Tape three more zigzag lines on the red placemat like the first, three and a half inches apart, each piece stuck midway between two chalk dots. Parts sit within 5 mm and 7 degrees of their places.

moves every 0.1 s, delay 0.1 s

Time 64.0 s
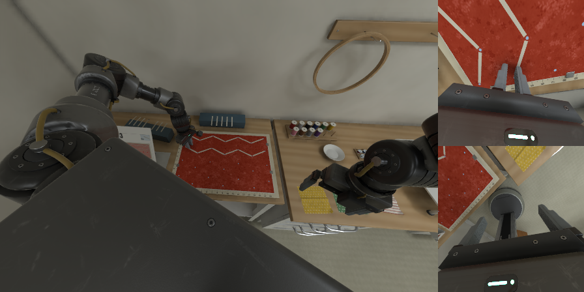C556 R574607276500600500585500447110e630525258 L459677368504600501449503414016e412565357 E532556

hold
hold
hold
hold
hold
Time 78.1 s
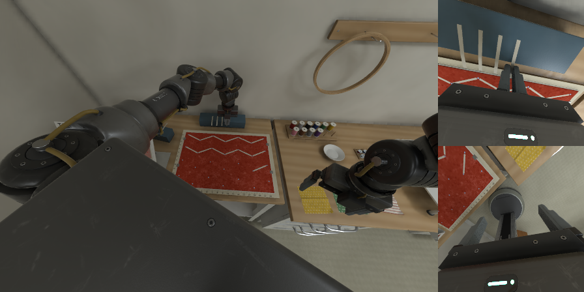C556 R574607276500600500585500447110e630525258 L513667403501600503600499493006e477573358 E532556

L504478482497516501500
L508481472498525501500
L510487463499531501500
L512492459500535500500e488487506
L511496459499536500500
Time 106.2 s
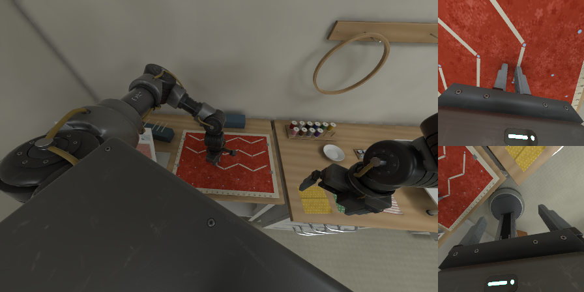C556 R574607276500600500585500447110e631525258 L498678341504600501449502414016e449575362 E532556

L489498507
L490504506
L495507502500499501500
L499506500
hold
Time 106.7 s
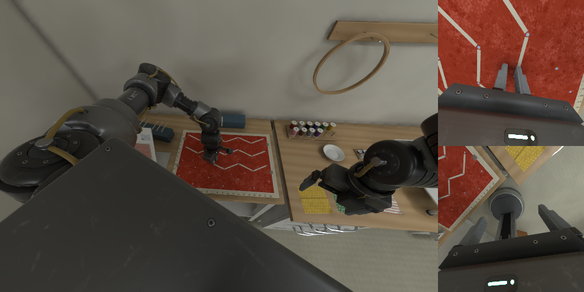C556 R574607276500600500585500447110e631525258 L495678343503600501449502414016e445575362 E532556

hold
hold
hold
L501495500500500501500
L499486501499499502500
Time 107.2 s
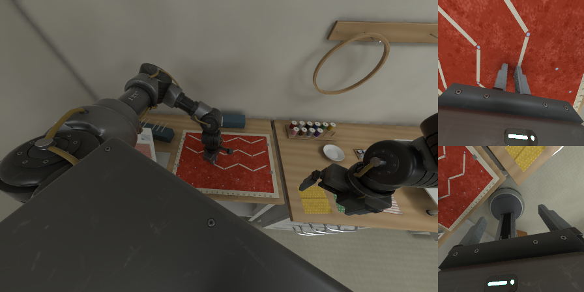C556 R574607276500600500585500447110e630525258 L495678343502600501450502414016e446575362 E532556

L490477509499495502500
L478473517499489501500
L463474528500483500500e455476500
L453479536500478500500e446476496
L447485539500475500500e443480491
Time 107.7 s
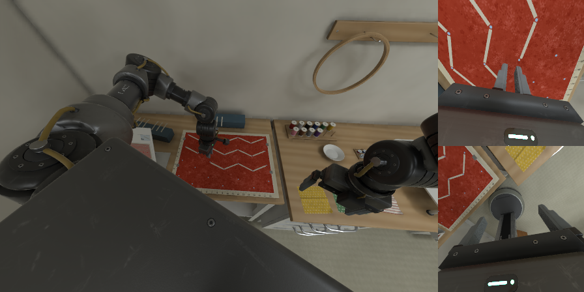C556 R574607276500600500585500447110e630525258 L486667350500600500462500408016e436567363 E532556

L447488539500475500500
L445490539500475500500
L445491538500475500500
L444493537500474500500
L443494537500474500500
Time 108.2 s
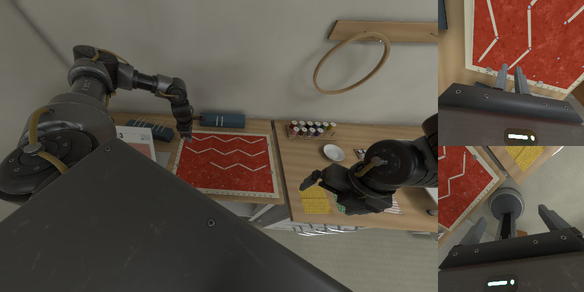C556 R574607276500600500585500447110e630525258 L459661369501600500505500400016e409559356 E532556

L441495536500474501500e473492485
L442495535500474501500
L442496534501474501500
L440498533501474500500
L439499531500475500500
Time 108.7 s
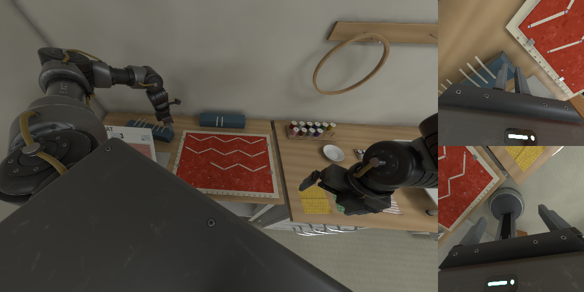C556 R574608276500600500585500447110e630525258 L430659388500600500549500413016e395557349 E532556

L439499531500475500500
L439500530500474501500
L439502529501474501500
L439504528505475502500
L440506527508476503500e511514505
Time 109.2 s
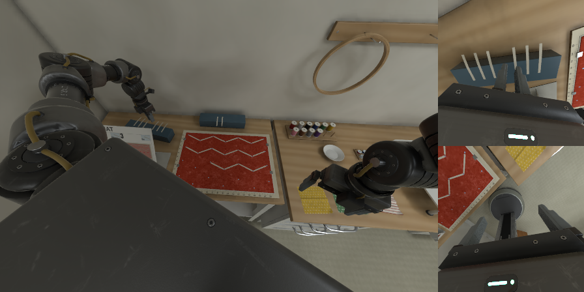C556 R574608276500600500585500447110e630525258 L399659403501600500582499443016e396560349 E532556

L448508522509479504500
L463510516509485504500
L479509509506491503500
L492507504504496502500
L500503502
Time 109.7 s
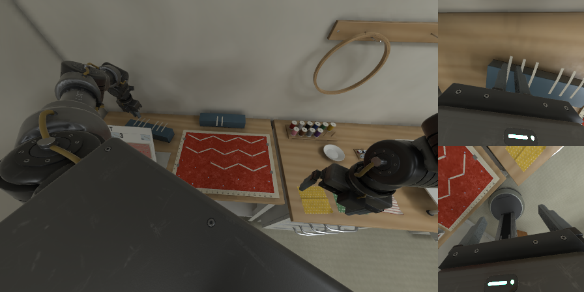C556 R574607276500600500585500447110e630525258 L377662412495599511596508472016e400567350 E532556

L500501500
hold
hold
L500509501500501501500
L499516501501501501497
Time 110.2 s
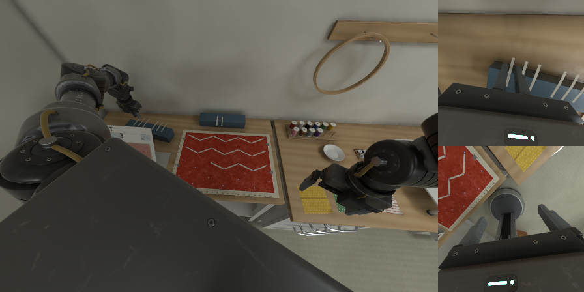C556 R574607276500600500585500447110e630525258 L376663413493599513596510474016e399567350 E532556

L500516500
L499509500
L501504500500500500497
hold
L500500500500500500497
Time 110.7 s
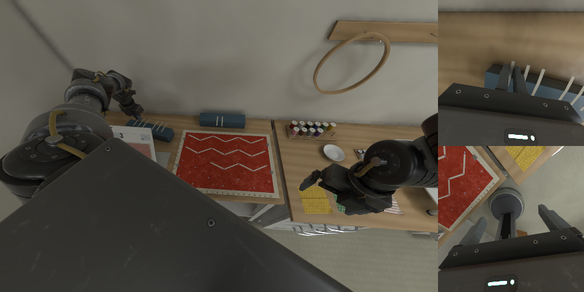C556 R574607276500600500585500447110e630525258 L376669413493599514596511473011e402572350 E532556

hold
hold
L500498500
L500492500
L502485499500501500500
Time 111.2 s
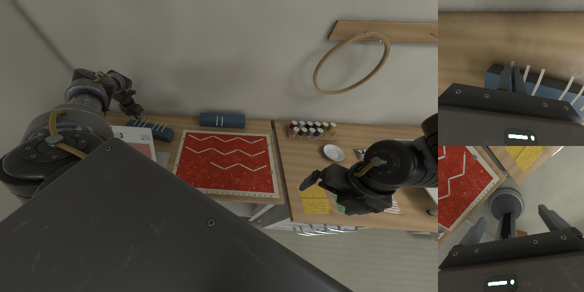C556 R574607276500600500585500447110e630525258 L376669413493599514596511473006e402572350 E532556

L512481496497503498500
L526480492493505496500
L544483487490508496500
L558487483489511496500
L564491480492512497500e497483500
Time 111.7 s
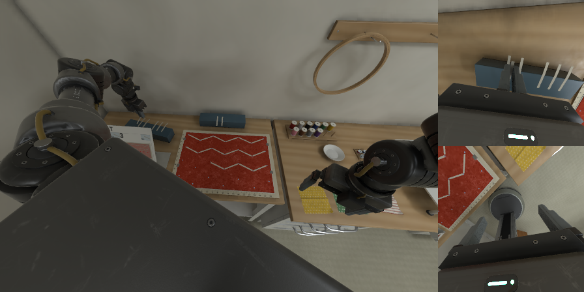C556 R574607276500600500585500447110e630525258 L388660409498600505593504464006e400565351 E532556

L565494478496513499500e493483497
L564496476499513500500
L563497474500513500500
L563499473500513499500
L562500471499513499500
